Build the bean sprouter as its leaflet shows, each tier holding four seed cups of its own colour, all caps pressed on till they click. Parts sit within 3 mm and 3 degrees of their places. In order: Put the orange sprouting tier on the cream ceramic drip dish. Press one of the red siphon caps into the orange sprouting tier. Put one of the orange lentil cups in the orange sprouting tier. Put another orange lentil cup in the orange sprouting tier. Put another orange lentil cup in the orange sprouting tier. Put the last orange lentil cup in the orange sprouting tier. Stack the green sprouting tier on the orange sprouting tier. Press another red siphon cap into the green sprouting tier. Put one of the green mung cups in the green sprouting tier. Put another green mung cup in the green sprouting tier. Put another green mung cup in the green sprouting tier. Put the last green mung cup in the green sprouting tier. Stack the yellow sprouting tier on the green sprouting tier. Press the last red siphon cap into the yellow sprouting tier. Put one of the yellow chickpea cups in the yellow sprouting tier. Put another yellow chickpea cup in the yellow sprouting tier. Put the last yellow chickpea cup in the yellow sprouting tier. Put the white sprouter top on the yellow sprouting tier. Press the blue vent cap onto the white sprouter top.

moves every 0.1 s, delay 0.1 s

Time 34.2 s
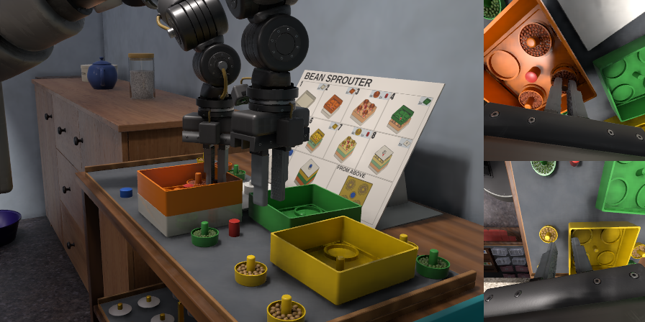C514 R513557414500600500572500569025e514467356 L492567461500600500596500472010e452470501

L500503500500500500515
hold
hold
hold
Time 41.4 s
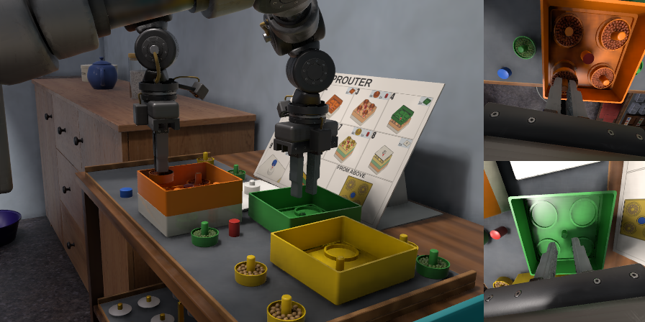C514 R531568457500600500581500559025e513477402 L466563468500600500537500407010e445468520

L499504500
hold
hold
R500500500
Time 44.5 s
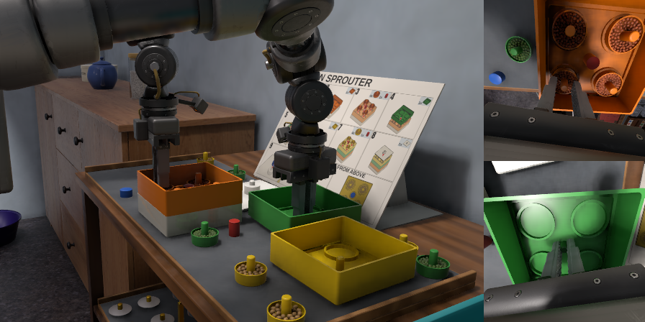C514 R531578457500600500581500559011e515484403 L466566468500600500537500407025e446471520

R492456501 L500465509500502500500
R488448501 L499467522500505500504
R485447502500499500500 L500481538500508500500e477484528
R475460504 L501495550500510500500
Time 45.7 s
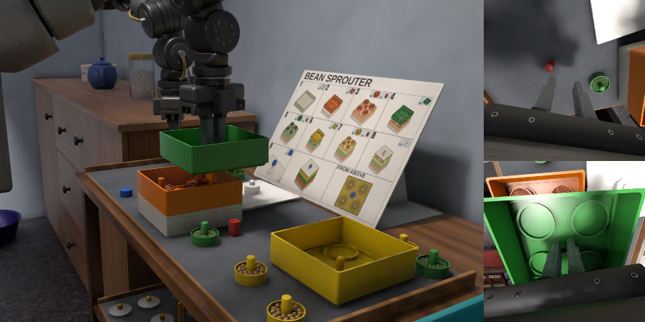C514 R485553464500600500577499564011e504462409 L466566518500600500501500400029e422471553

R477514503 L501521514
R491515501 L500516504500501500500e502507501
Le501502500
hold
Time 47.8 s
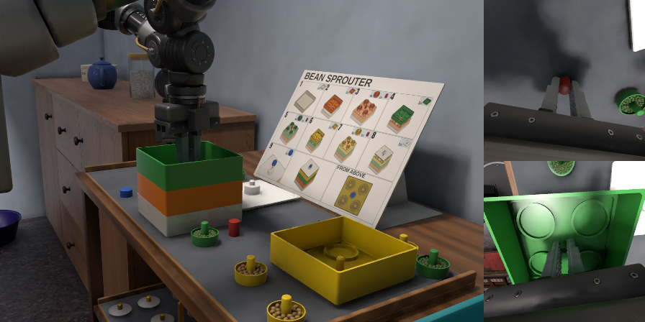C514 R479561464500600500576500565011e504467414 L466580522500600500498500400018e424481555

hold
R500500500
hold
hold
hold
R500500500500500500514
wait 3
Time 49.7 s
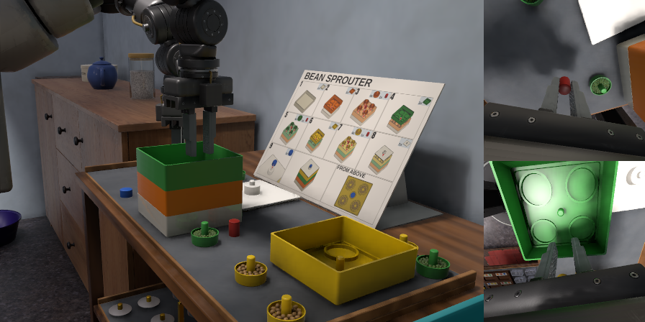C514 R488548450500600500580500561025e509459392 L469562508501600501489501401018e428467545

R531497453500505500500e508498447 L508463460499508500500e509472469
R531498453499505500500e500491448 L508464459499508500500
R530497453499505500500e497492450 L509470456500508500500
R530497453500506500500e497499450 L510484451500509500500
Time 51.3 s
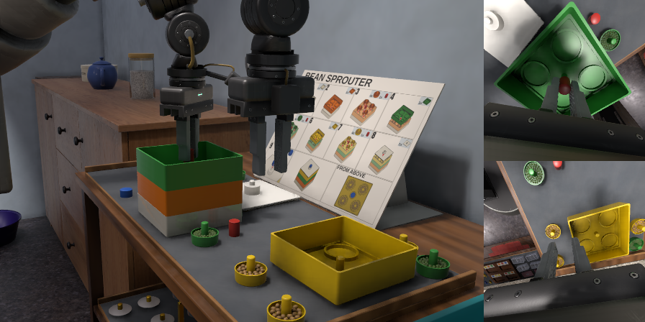C514 R513546414500600500588500548025e510459355 L479555465500600500460500408018e446463512

L500515500
L500513499
L500510500
L500508500
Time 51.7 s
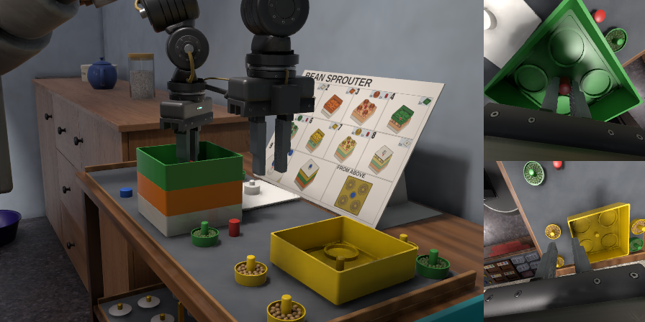C514 R513546414500600500588500548025e510459355 L479560465500600500460500408018e447466512

L500509500500500500500
hold
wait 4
R503500500
hold
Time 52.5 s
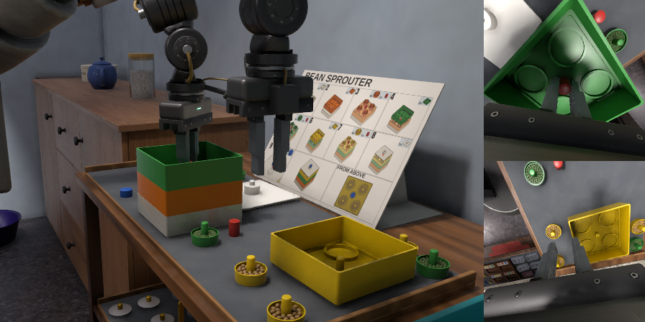C514 R513546413500600500588500548025e510459355 L479560465501600500460500408018e447466512

hold
hold
L500504500
L500500500500500501511
R501500501 L500499500
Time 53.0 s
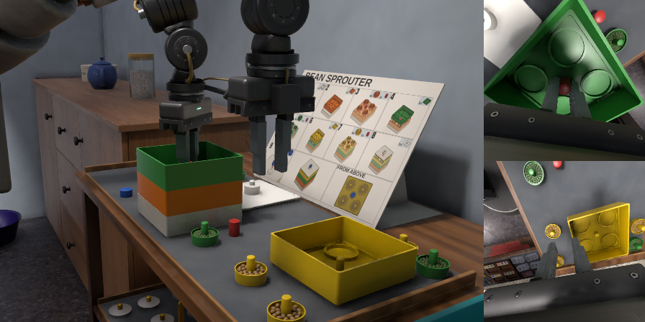C514 R514546413500600500588500548025e510459354 L479560465500600500460500408018e447466512

hold
hold
L499498500
L500492500
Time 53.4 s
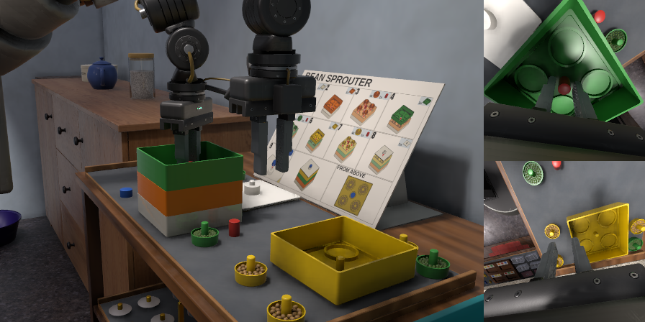C514 R514545414500600500588500548025e510459355 L479560465500600500460500408029e447466512

L500482501
L499468503500501500500
L495458507500503500496e482469505
L488460520500508500500e475468516
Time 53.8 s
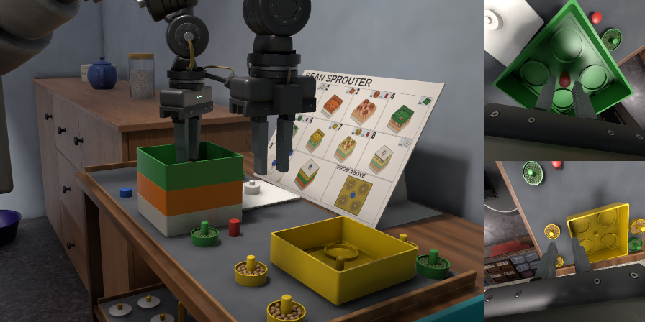C514 R514546414500600500588500548025e510459355 L478548466500600500458500409029e443458513

L481467533500514500500
L477482541500517500500
L477495543500518500500
L480511537500515501500
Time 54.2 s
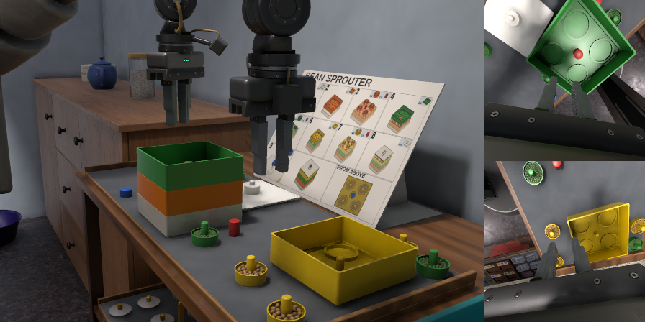C514 R513545414500600500588500548025e510459355 L470539481501600500440500420025e431450527

L485523528500511501500
L489538519500508501500
L492548514500506500500
L495552509500504500500e514532509
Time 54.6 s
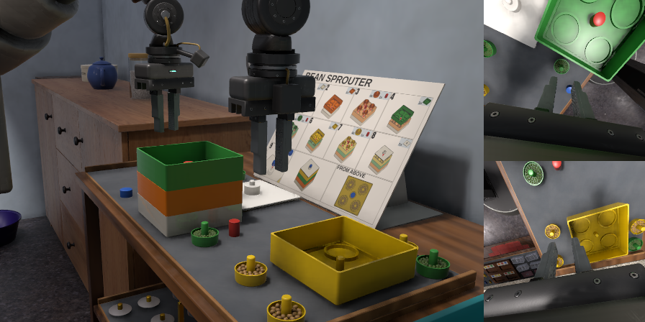C514 R514546414500600500588500548025e510459355 L464553490500600500430500429025e431459536

L496550506
L498539503
L499526501
L500512500
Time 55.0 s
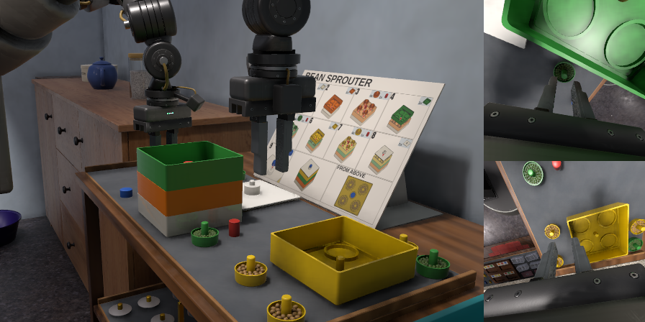C514 R514546414500600500588500548025e510459355 L464569492500600500428500430025e436470538

hold
hold
L500500500500501500500
L500500500
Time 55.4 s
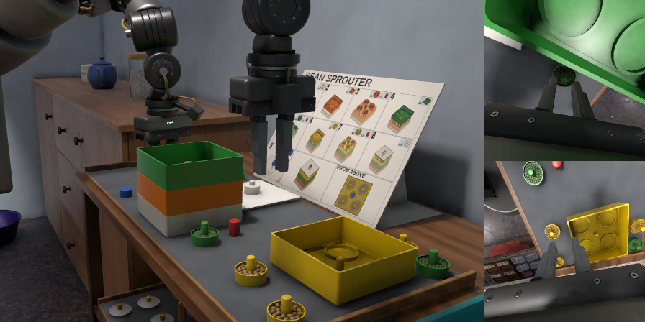C514 R514546414500600500588500548025e510459355 L464571492500600500428500431025e436471538

hold
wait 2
R498500499
hold
hold
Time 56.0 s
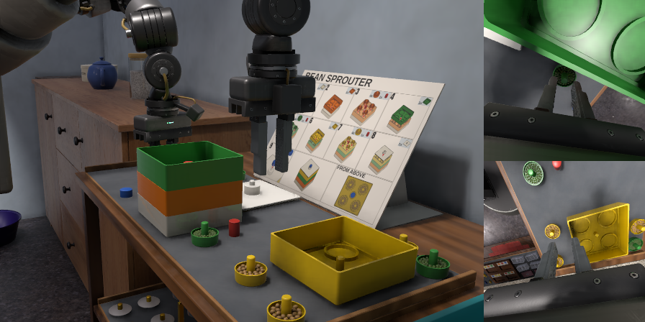C514 R513546413500600500588500548025e510459354 L463571492500600500428500431025e436471538

hold
L500506500
L499511500
L499514500
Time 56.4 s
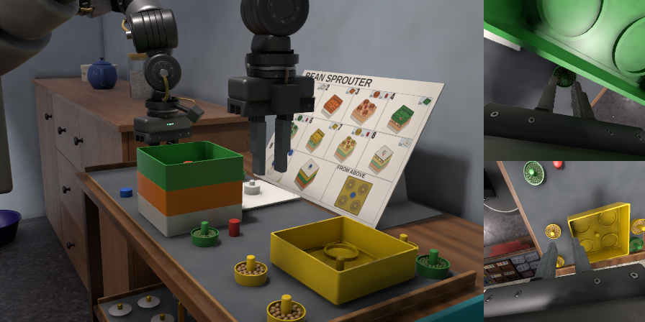C514 R513546413500600500588500548025e509459354 L463574492500600500428500431025e437473538

L500512500
L500509500
L500505500
L500502500
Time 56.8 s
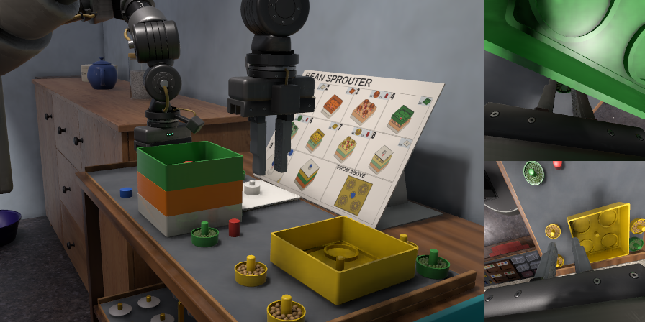C514 R513546413500600500588500548025e510459354 L463577492500600500428500431025e438476538

hold
L499500500500500500475
hold
L500500500
hold
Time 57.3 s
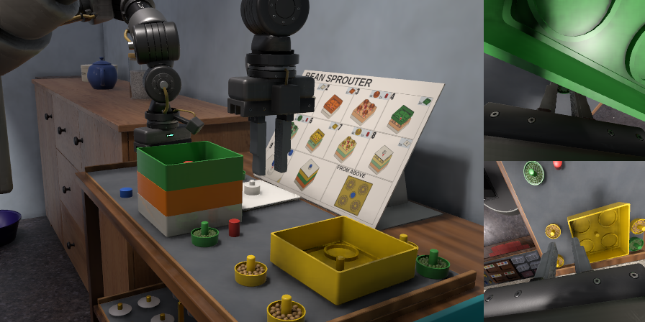C514 R513546413500600500588500548025e510459354 L463577492500600500428500431011e438476538

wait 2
R501500500 L500499500
R508503500 L500492500
R517507499 L500483500
R531512499 L500468498
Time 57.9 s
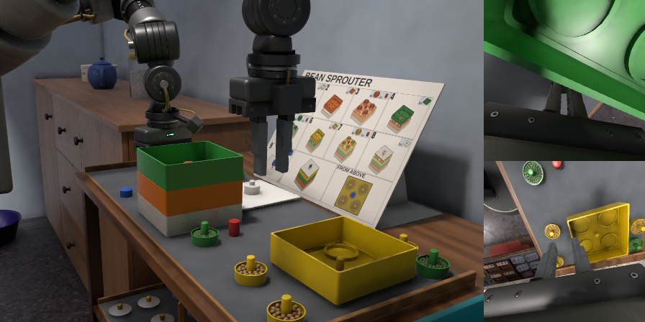C514 R515546414500600500588500548025e510460355 L463575492500600500428500431010e437474538

R543516498 L500456496e488466494
R550519498 L501449493e485460492
R551520497 L501449492
R552520497 L501448491
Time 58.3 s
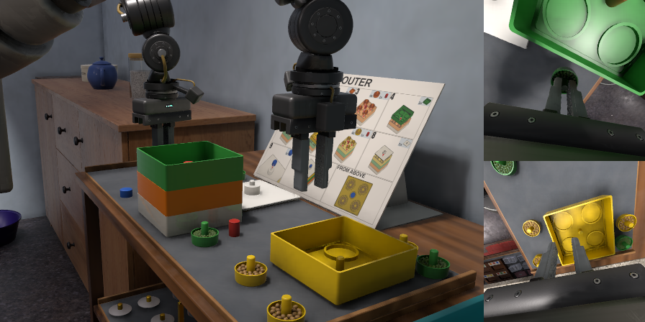C514 R533553413499600500588501548025e514466359 L464557490500600500428500431010e431459536

R552520498 L500451490
R551520498e508514525 L501463482
R551520498 L503477472
R553519498 L504492462
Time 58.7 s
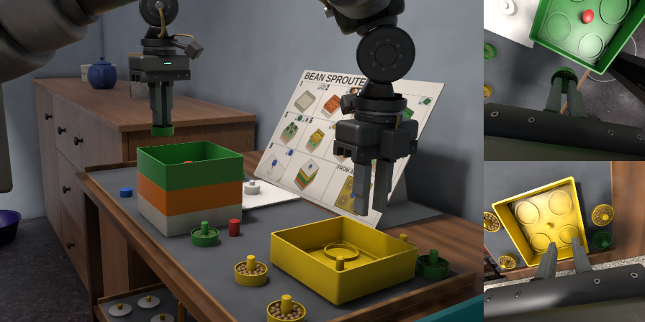C514 R554561412499600500588501548025e517473369 L464539484500600500428500431010e428449529

R549520498e508530535 L505506458
R536518499e506528529 L503524467
R522515500 L502536481
R510508501 L500534493
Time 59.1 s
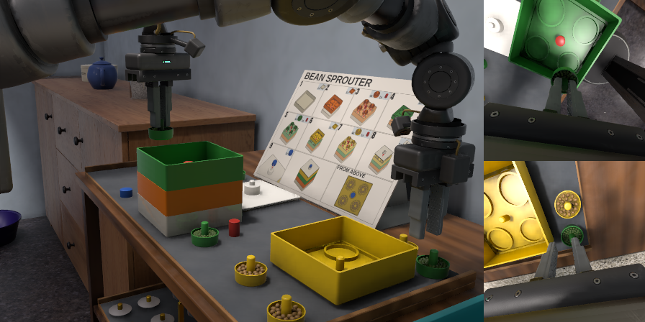C514 R572570411499600500588501548025e520483381 L466546468499600500428500431010e437454519

L499524498
L499512500
hold
hold
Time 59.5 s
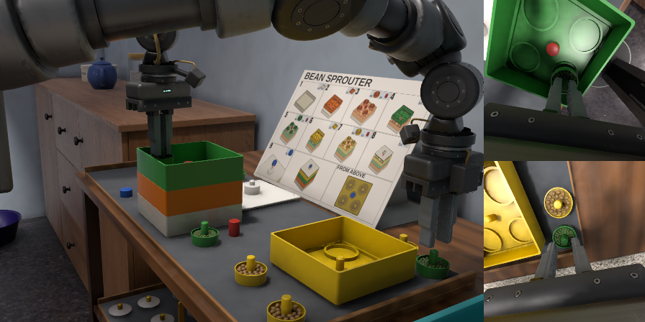C514 R573571412500600500588500548025e520484382 L466553468500600500428500431010e440458519

hold
hold
R500505500 L499503501
R500511500 L499507500e502501498
R500514500 L500509500
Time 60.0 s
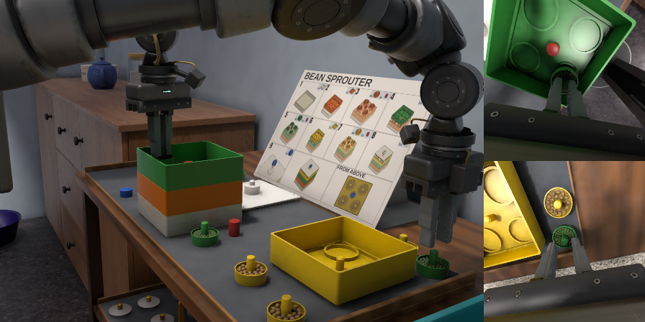C514 R573572412500600500588500548025e520486382 L466554468500600500428500431010e441459519

R500513500 L500508500
R500509500
R500505500 L500502500
L500501500
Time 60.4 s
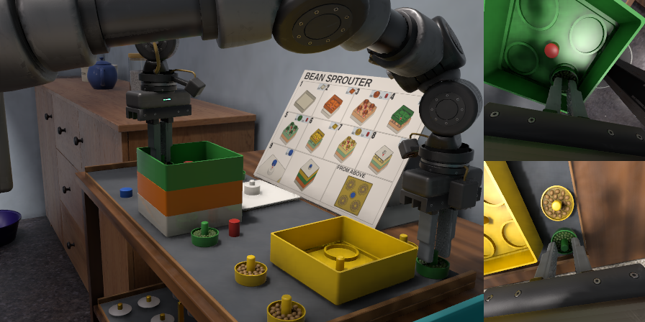C514 R573577412500600500588500548025e520488382 L466556468500600500428500431010e442460519

hold
hold
R500500500500500500475 L500500500500500500515
hold
hold
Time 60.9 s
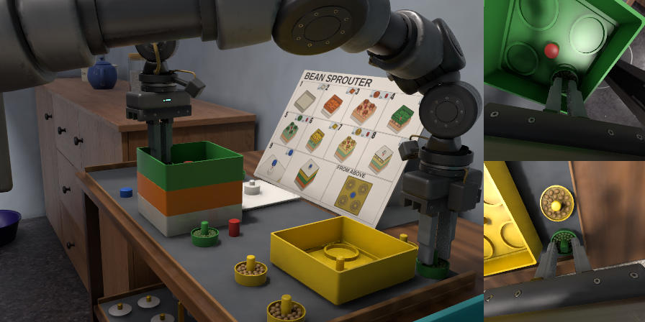C514 R573577412500600500588500548024e520488382 L466556468500600500428500431023e442460519

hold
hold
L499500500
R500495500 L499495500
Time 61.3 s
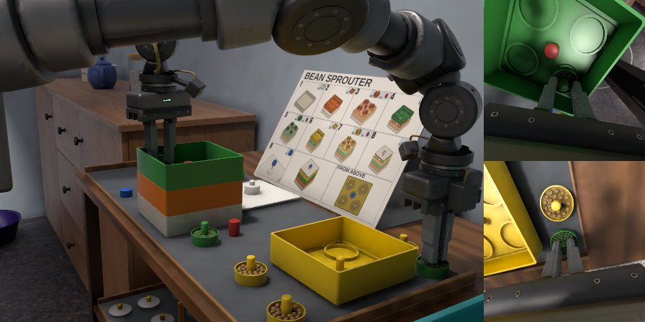C514 R573577412500600500588500548010e520488382 L466557468500600500428500431025e442460519

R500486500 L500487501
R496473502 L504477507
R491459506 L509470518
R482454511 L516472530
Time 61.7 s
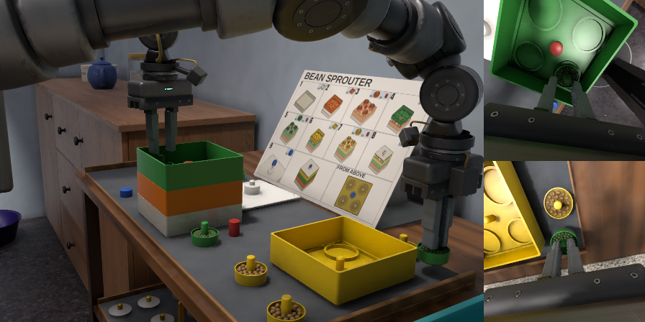C514 R571564413501600500588499548012e519481381 L469547473500600500428500431025e438455521

R472459518 L523484541
R463470523 L526497548
R458479526 L528502549
R454484528 L528507548
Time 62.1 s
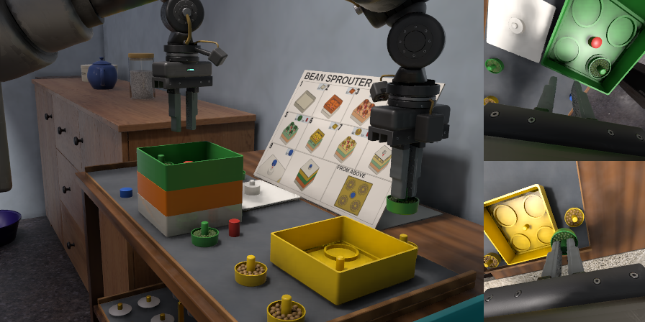C514 R558553421501600500588499548011e516470377 L478545490500600499428499431025e433455529

R453485529e493484501 L526515545
R453485530e491481506 L524522544e504516508
R452484530e491482510 L524526544
R452484530e491483512 L525526544
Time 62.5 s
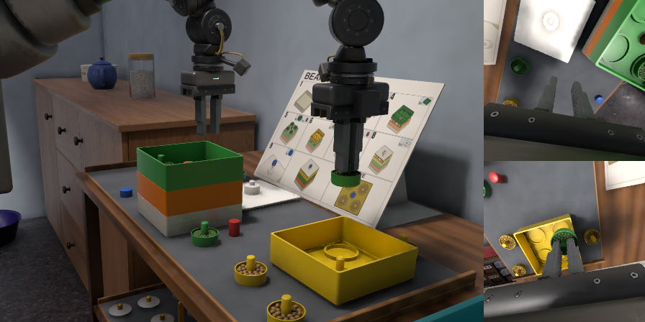C514 R539547433501600500588499548011e513463378 L488552508499600499428499431025e434461533

R453485529e488479516 L525527543
R453486529e487480519 L524527542
R452485530e488484520 L523528541
R452486530e489488522 L518526531e511530502
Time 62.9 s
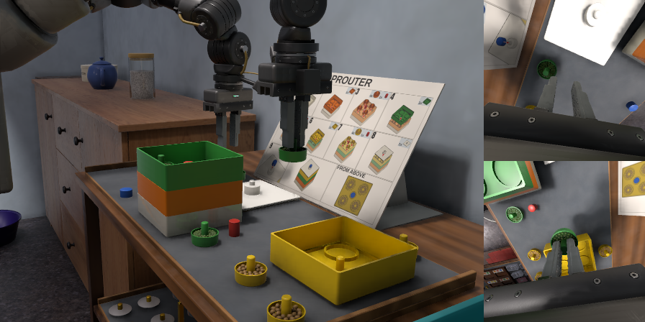C514 R519541445501600500588499548011e508455385 L497563526499600499428499431025e439471534

R452488530 L510524516
R453494530 L504518505
R453499529 L501509500
R460512524
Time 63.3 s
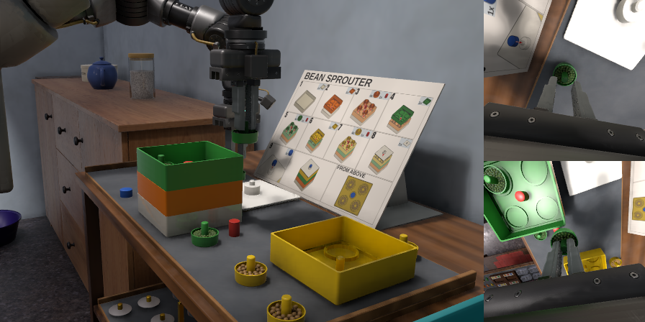C514 R497538458501600500588499548011e503452397 L500571530500600500428499431025e441478534

R473530516
R486538509
R495533503
R499520501
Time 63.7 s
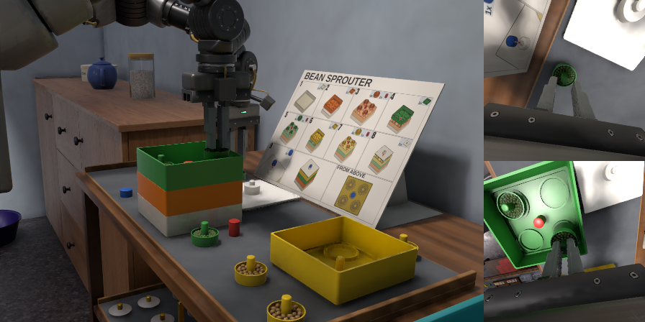C514 R492551461500600500588500548011e505460405 L500571530500600500428500431025e441478534

hold
L499499500
hold
hold
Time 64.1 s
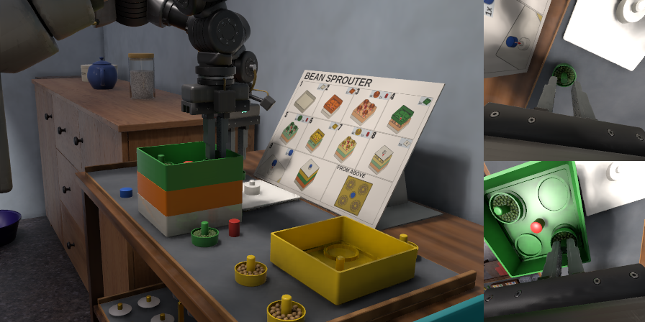C514 R492553462500600500588500548011e506462405 L500571530500600500428500431025e441478534

hold
R500500499
R500502499
R500505499
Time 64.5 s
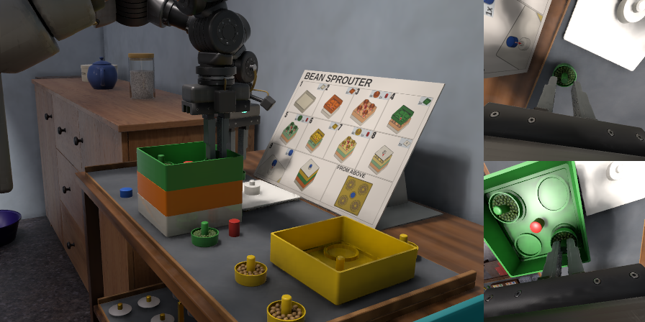C514 R492553461500600500588500548011e506462405 L500571530500600500428500431025e441478534

R500508499
R500509499
R500507499
R500503500
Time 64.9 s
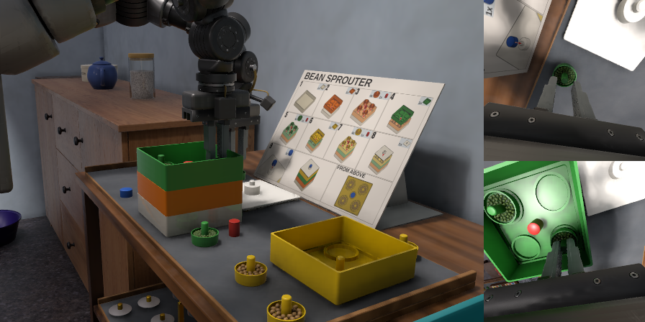C514 R492556461500600500588500548011e507464405 L500571530500600500428500431025e441478534

R500501500500500500515
hold
hold
hold
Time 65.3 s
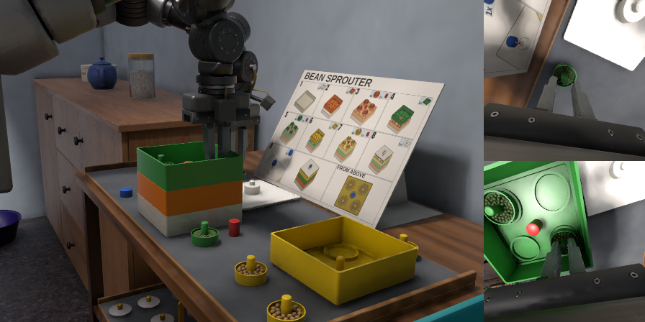C514 R492556461500600500588500548026e507464405 L500571530500600500428500431025e441478534

hold
hold
R499496500
R499488499
R499479491e496483488
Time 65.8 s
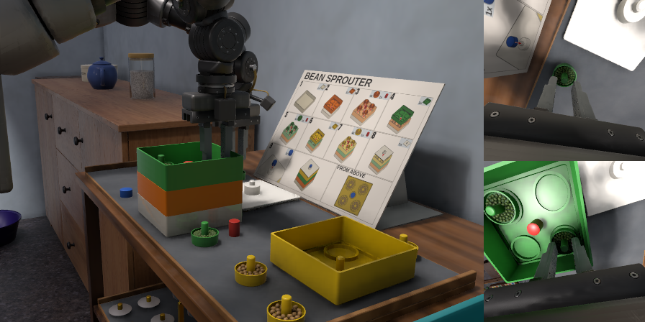C514 R492553461500600500588500548026e506463405 L500571530500600500428500431025e441478534

R497472478e497477475
R494476465
R493489456
R494510459
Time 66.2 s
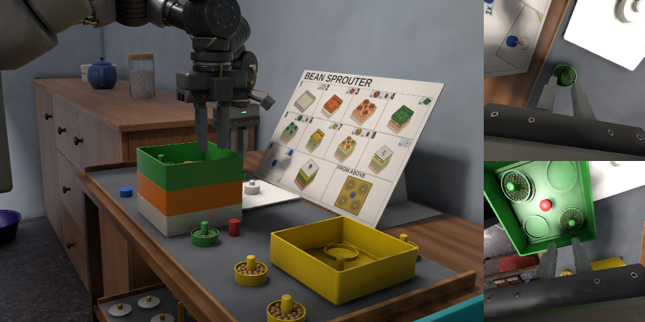C514 R490546446501600500588499548026e507456392 L500570530500600500428500431025e441478534

R496530470
R497543480
R497549485
R498543488e512529503
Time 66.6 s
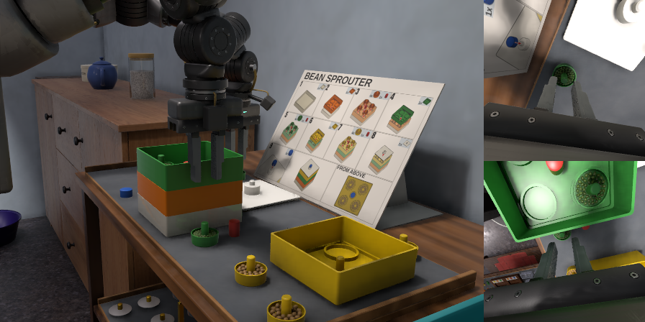C514 R489561438500600500588500548026e513467388 L500571531500600500428500431025e441478534

R498531493e508521504
R499518497e504512503
hold
hold
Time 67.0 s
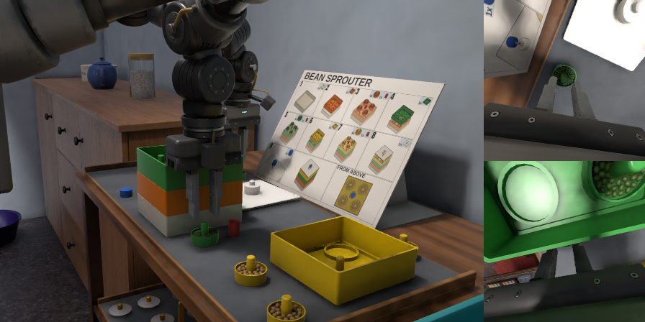C514 R488571436500600500588500548026e515473390 L500571530500600500428500431025e441478534

hold
hold
R500506500
R500511500
R500514500
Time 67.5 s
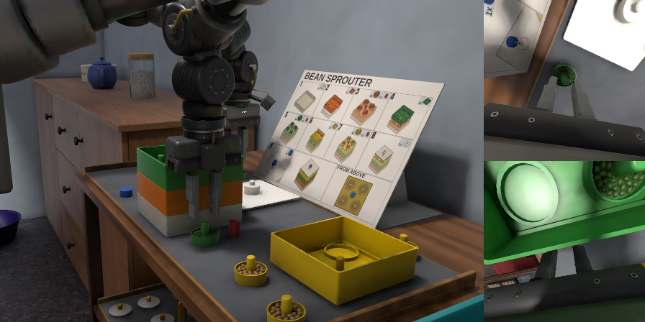C514 R488572436500600500588500548026e516475390 L500571530500600500428500431025e441478534

R500512500
R500509500
R500505500
hold
